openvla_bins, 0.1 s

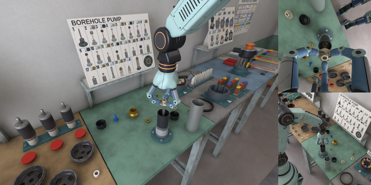R 103 43 553, 4 83 55, -44 51 -74, 33, tips 0 -25 132, 21 12 132, -21 12 132. Base. Camera 1336, -3 -84 -55

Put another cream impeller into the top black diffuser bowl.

128 134 132 128 128 128 33 128 128 128 128 128 128 128 128 128 128 128 128
